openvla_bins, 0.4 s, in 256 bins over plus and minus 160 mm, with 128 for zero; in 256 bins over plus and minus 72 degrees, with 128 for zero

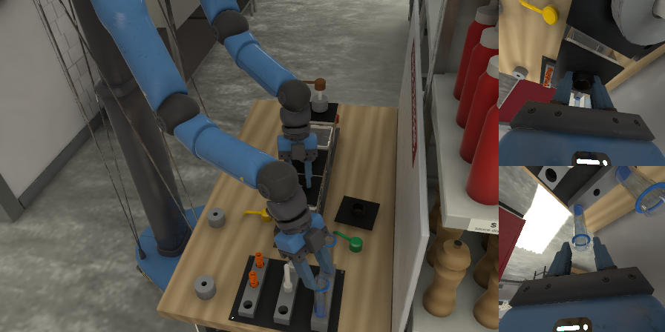R 138 219 863, 39 86 34, 71 -51 49, 42. L 126 41 1086, 9 93 36, 100 -7 -7, 36. Base. Camera 920, -10 -75 -65

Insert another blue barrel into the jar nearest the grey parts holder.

128 131 130 128 128 128 34 129 131 130 128 128 128 63 128 128 128
